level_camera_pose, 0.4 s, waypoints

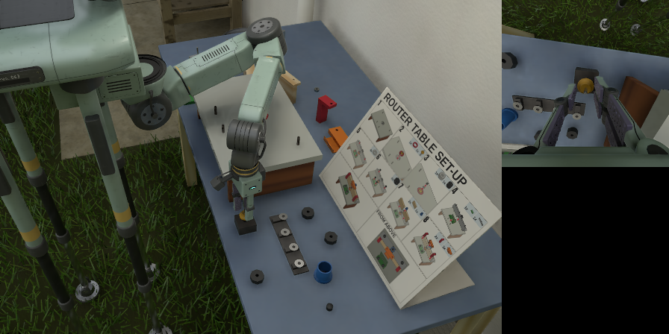R -9 956 797, 0 100 -1, -42 1 91, 30. Base. Camera 1030, 0 71 70, 100 -1 0
R498739449500600499458501591030 B500500500

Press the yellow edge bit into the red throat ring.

R498740449500600499458501591030
